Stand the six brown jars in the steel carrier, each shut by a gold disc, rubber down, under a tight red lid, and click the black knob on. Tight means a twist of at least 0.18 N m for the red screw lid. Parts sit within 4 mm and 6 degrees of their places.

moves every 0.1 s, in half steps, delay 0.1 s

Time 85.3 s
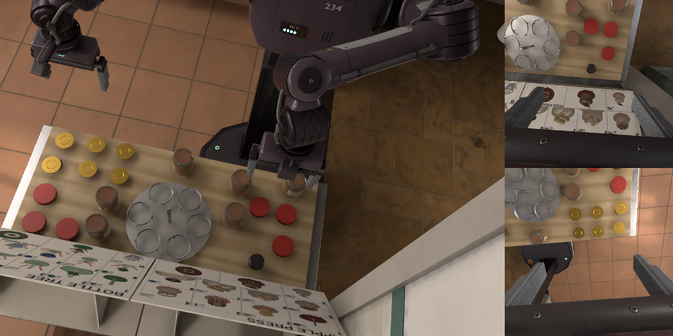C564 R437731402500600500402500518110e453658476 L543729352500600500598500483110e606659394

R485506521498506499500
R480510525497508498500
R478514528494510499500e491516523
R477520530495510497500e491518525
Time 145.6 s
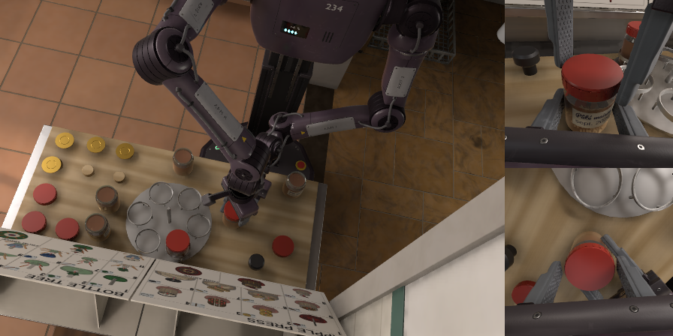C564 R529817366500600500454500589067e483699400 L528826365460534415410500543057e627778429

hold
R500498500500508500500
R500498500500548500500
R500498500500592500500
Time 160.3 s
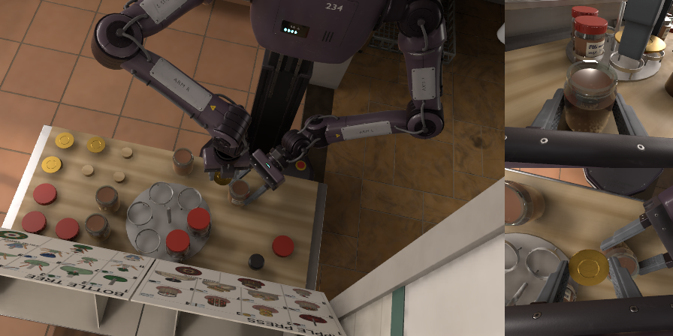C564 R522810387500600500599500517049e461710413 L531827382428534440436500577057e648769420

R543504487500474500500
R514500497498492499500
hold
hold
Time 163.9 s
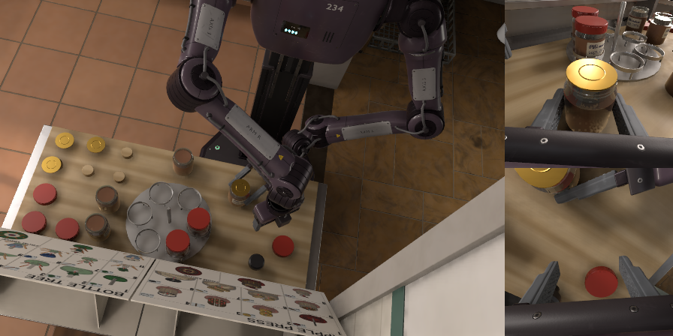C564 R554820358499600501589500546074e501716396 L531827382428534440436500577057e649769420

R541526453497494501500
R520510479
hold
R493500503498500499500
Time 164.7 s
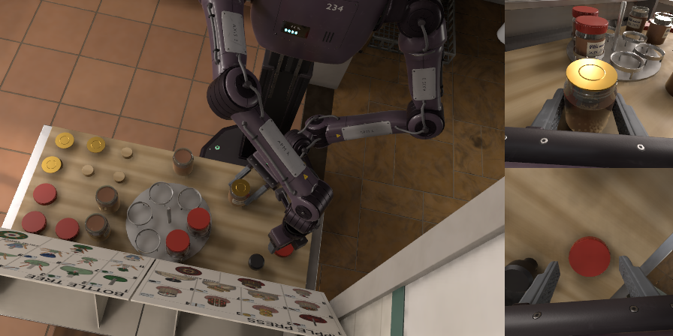C564 R563826348500600500587500550074e519722397 L531827382428534440436500577057e649769420

R498532503
R498520503
hold
R498500503
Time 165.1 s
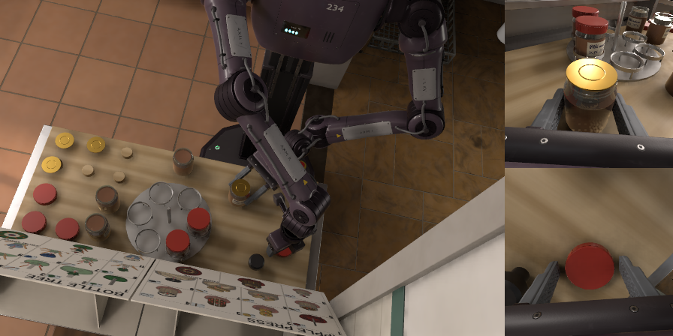C564 R563834348500600500587500550074e523727399 L531827382428534440436500577057e649769420

hold
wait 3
R497496505
hold
R495498504
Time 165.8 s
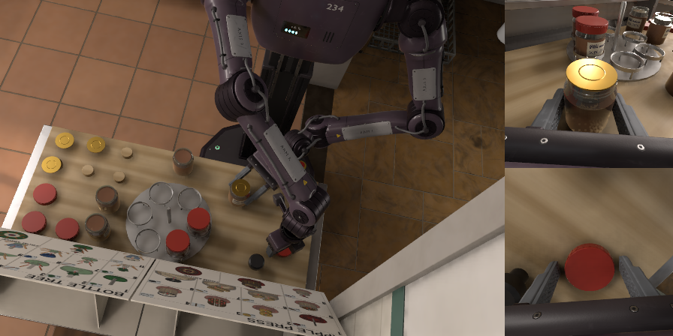C564 R563834348500600500587500550074e523727399 L531827382428534440436500577057e649769420

hold
hold
R500498504500500500471
hold
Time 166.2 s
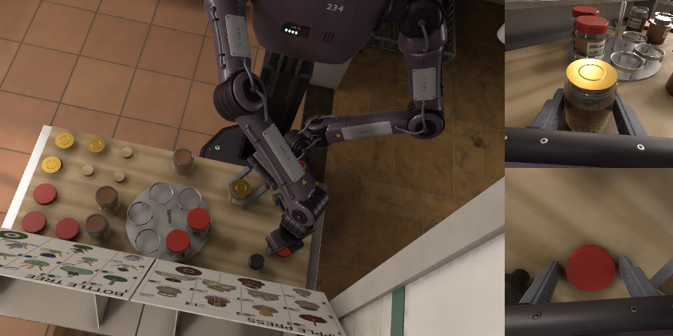C564 R563834348500600500587500550074e522727399 L531827382428534440436500577057e649769420

R498498503
hold
hold
hold
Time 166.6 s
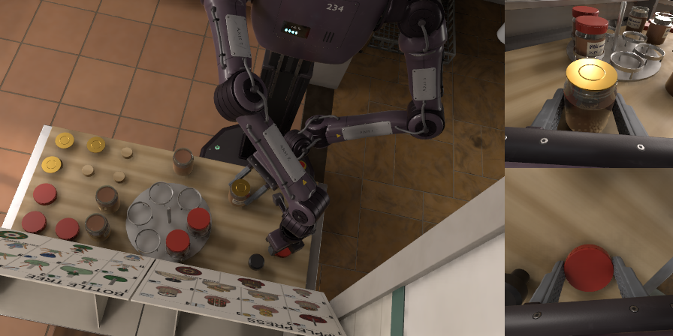C564 R563834348500600500587500550059e523727399 L531827382428534440436500577057e649769420

R497494505498498499500
R490474513499486497500
R481452523501468498500
R467444538500444500500
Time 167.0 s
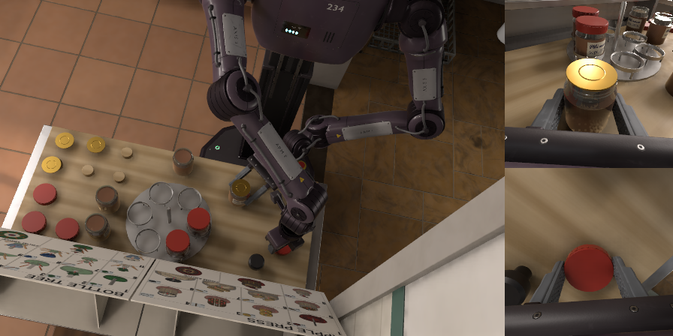C564 R562830349500600500583500556058e519725398 L531827382428534440436500577057e649769420

R455444554500426500500
R448448562502418501500
R447452563502414501500
R445456562502414501500
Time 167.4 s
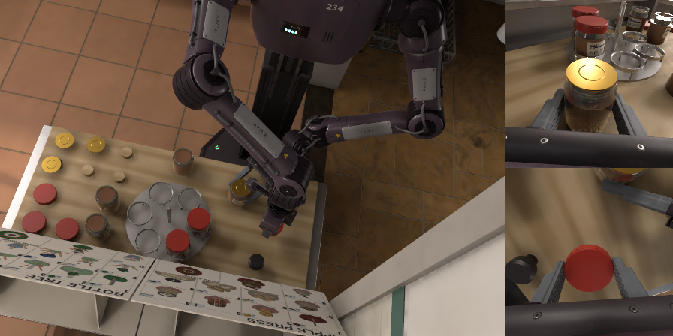C564 R552819360500600499540501592058e502711395 L531827382428534440436500577057e649769420

R444458564502414501500
R443464566502416501500
R442470567502416501500
R446486565503420499500
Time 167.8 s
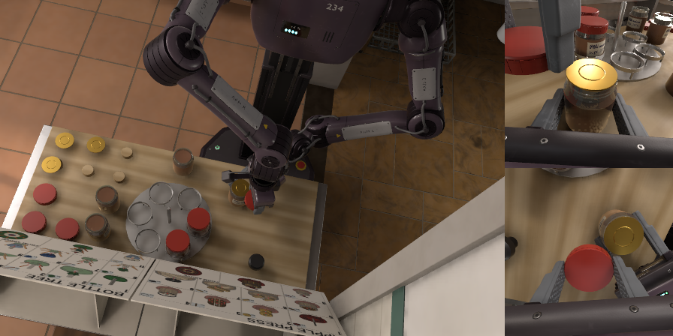C564 R540810374500600499476501597058e488697399 L531827382428534440436500577057e649769420

R452502558501430498500e456484522
R472506534500458500500e471502513
Re492506502
hold
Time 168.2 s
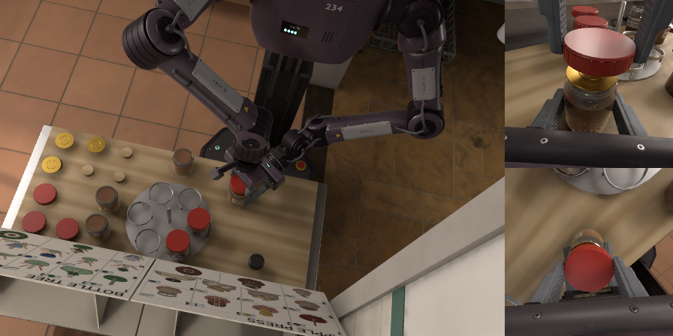C564 R532810383500600500439500579058e479691403 L531827382428534440436500577057e649770420

R502498501
R501500503500500500500
R502514501
R503528499
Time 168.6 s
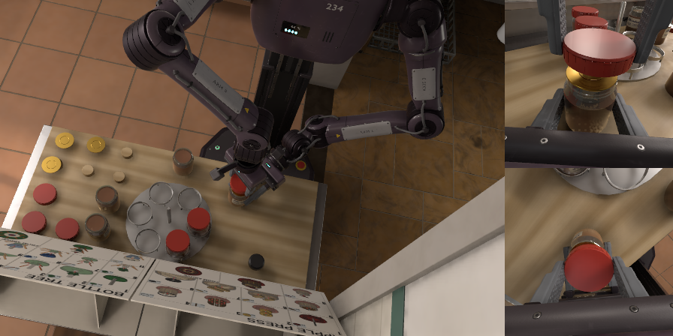C564 R532810383500600500439500579058e479692403 L531827382428534440436500577057e648769420

R503530499
R502526501500508500500e498530496
R501516503500548500500e482548503
R500506504500590500500e474550508
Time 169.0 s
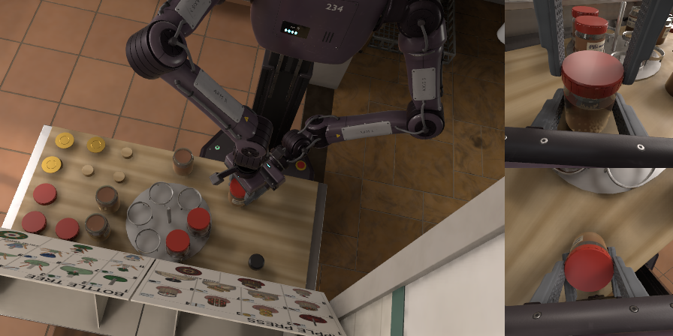C564 R532816383500600500445500583059e480697402 L531827382428534440436500577057e649769420

R500506504500610500500
R500506504500614500500
R500506504500614500500
R501506506500614500500
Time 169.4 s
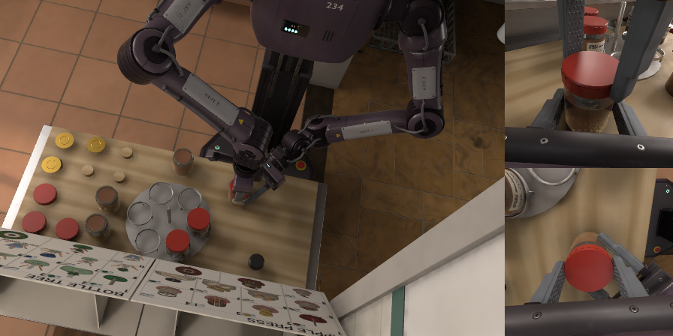C564 R532816383500600500522500598058e474706404 L531827382428534440436500577057e648769420

R501506506500614500500
R502506504500616500500
R502506504500614500500e494530506
R502506504500614500500e499516502
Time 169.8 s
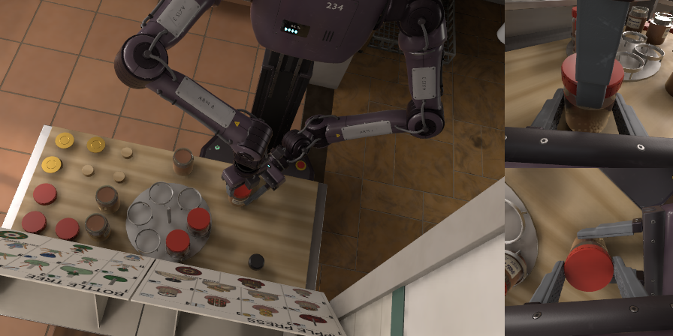C564 R532817383500600500588500547058e471713406 L531827382428534440436500577057e648769420

R502506504500614500500
R503506502500614500500
R503506502500614500500
R502506501500616500500e499526506
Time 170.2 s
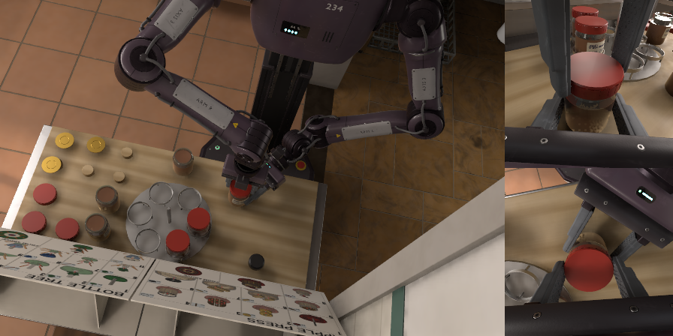C564 R533817383500600500593500464058e470717407 L531827382428534440436500577057e649770420

R502506501500614500500
R502506501500614500500e501514503
R502506501500616500500e502494497
R502506501500614500500
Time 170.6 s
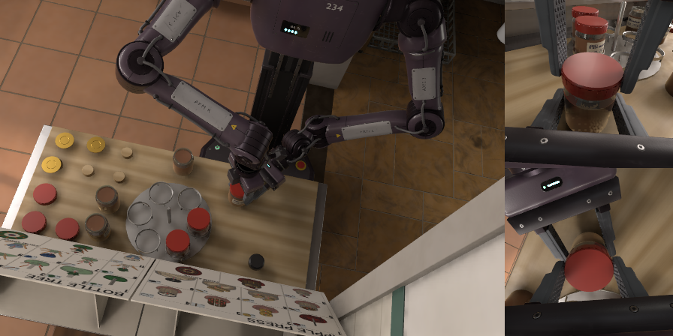C564 R533817383500600500533500406058e469722408 L531827382428534440436500577057e649769420

R500506500500614500500e500502500
R499506502500614500500e500502500
R499506502500614500500e503504499
R499506502500614500500e500502500
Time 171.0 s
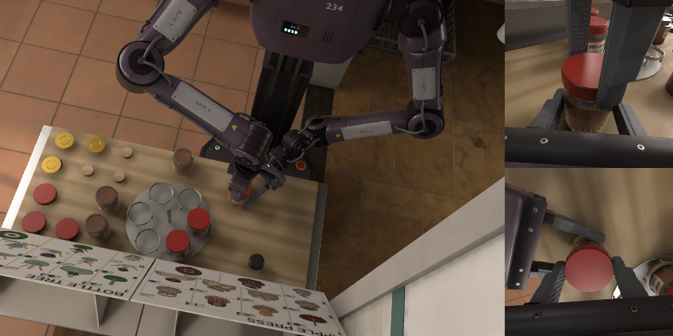C564 R533817383500600500451500413058e470721408 L531827382428534440436500577057e649769420

R499506502500614500500
R499506502500606500500
R499506502500568500500e500514504
hold
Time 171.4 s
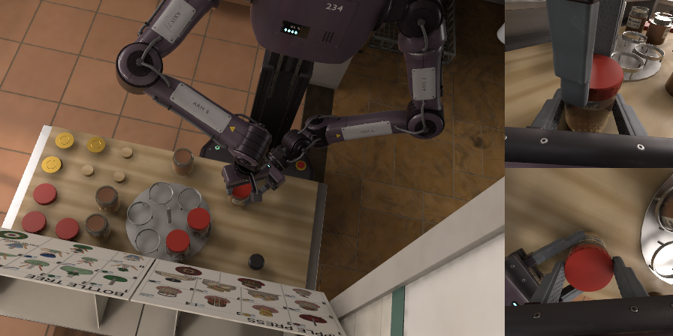C564 R533817383500600500404500473058e469724409 L531827382428534440436500577057e649770420

hold
hold
R501506503500500500514
R501506503500500500510
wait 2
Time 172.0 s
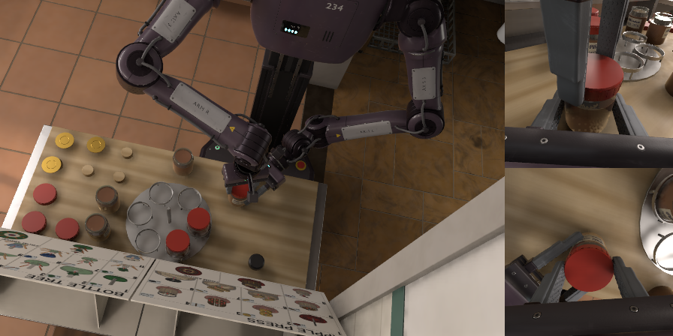C564 R533817383500600500403500478062e469724409 L531827382428534440436500577057e649769420

hold
hold
hold
hold
R499498502500476500500e504476490
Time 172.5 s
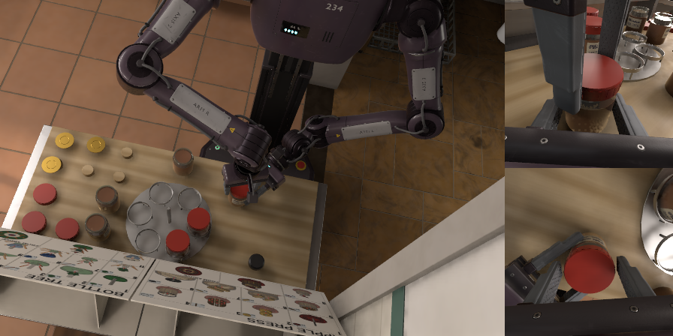C564 R533818383500600500403500478068e469724409 L531827382428534440436500577057e649769420

R499498502500430500500e507460485
R501496503500398500500
R501498503500388500500e509470489
R501498503500386500500
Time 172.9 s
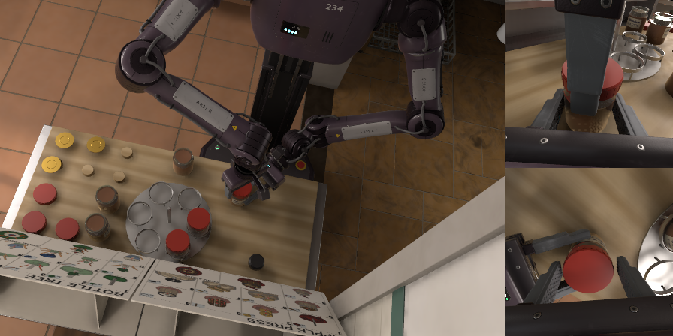C564 R533818383500600500422500437069e470718407 L531827382428534440436500577057e649769420

R501498503500386500500
R501498503500388500500
R501498503500388500500
R501498503500388500500
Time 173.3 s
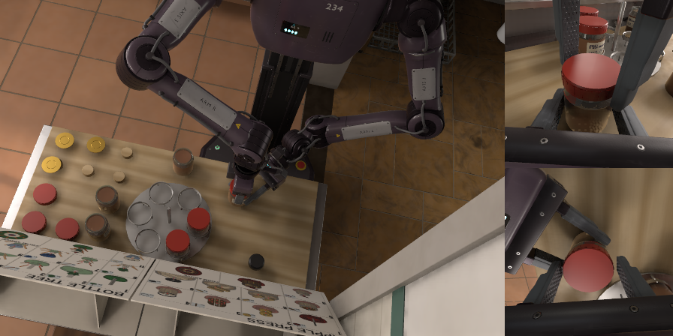C564 R532818383500600500497500400069e472712405 L531827382428534440436500577057e649769420

R501498503500386500500
R501498503500386500500
R501498503500386500500e518464490
R499498502500388500500
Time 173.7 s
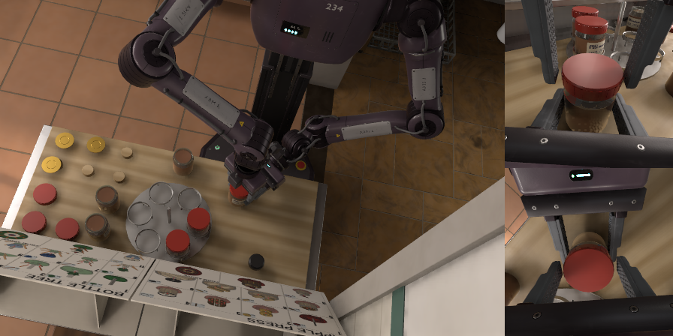C564 R533818383500600500574500432069e475707403 L531827382428534440436500577057e649769420

R499498502500388500500e507486497
R501498503501388498500e493502503
R501498503501388498500e500500500
R501498503498386499500e500496500
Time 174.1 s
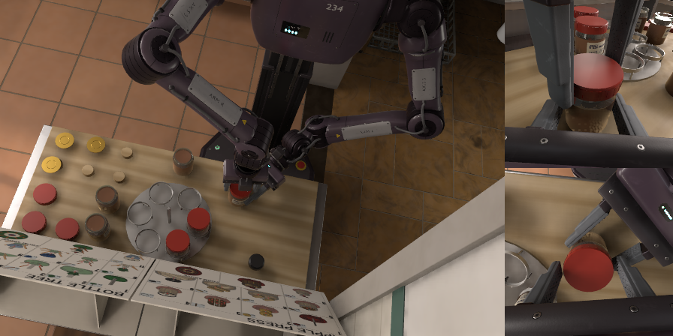C564 R533817383500600500599500511069e477703403 L531827382428534440436500577057e649770420

R501498503498386499500e500500500
R498498503500388500500e500498500
R499498502500388500500e500504500
R501500503500388500500e507500497
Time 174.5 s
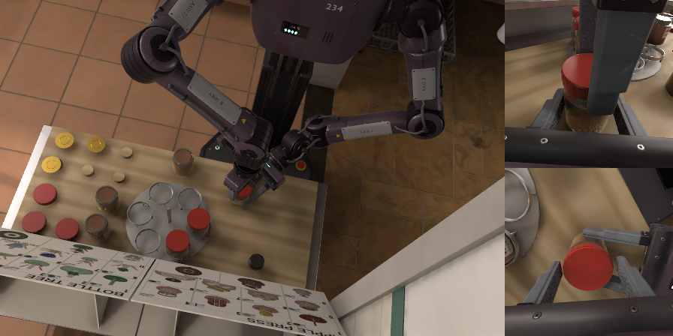C564 R533817383500600500556500583069e477702403 L531827382428534440436500577057e649769420

R501498503500386500500e504498498
R501498503500386500500e497502501
R500500504500388500500e500502500
R499498502500412500500
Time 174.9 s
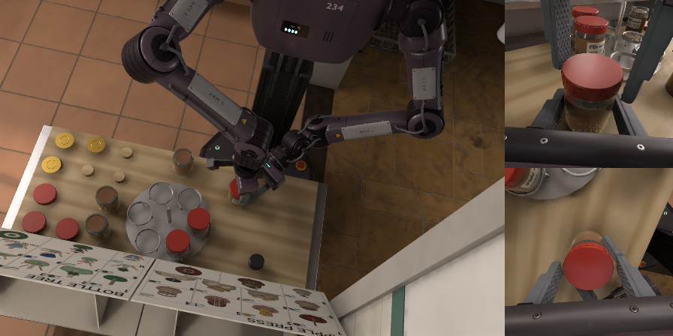C564 R533817383500600500474500597069e477702402 L531827382428534440436500577057e648769420

R500496500500458500500
hold
R501500503
hold
